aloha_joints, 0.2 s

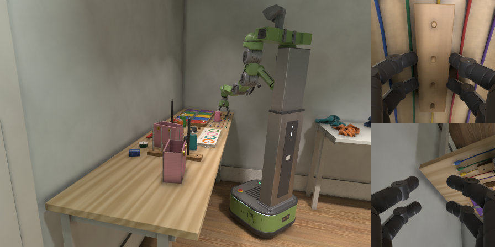R joints -1 -45 70 102 42 -122 -62, 450 -195 223, 47 0 -88, -23 97 -12, 32, tips 18 -24 146, 18 24 146, -18 24 146, -18 -24 146. L joints -21 6 43 41 35 -109 -81, 523 27 8, 0 0 -100, 73 68 0, 35, tips 18 25 146, 18 -26 146, -18 -25 146, -18 26 146. Torso joints 790. Base. Camera -1115 1557 487, 80 -54 -25, -55 -83 2
[-0.368, 0.106, 0.743, 0.721, 0.614, -1.907, -1.411, 0.28, 0.018, 0.025, 0.146, 0.018, -0.026, 0.146, -0.018, -0.025, 0.146, -0.018, 0.026, 0.146, -0.012, -0.787, 1.218, 1.781, 0.731, -2.134, -1.083, 0.26, 0.018, -0.024, 0.146, 0.018, 0.024, 0.146, -0.018, 0.024, 0.146, -0.018, -0.024, 0.146, 0.790, 0.000, 0.000, 0.000]

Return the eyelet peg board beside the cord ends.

[-0.368, 0.105, 0.743, 0.721, 0.614, -1.908, -1.411, 0.30, 0.018, 0.027, 0.146, 0.018, -0.027, 0.146, -0.018, -0.027, 0.146, -0.018, 0.027, 0.146, -0.012, -0.787, 1.218, 1.782, 0.731, -2.134, -1.083, 0.26, 0.018, -0.024, 0.146, 0.018, 0.025, 0.146, -0.018, 0.024, 0.146, -0.018, -0.023, 0.146, 0.790, 0.000, 0.000, 0.000]
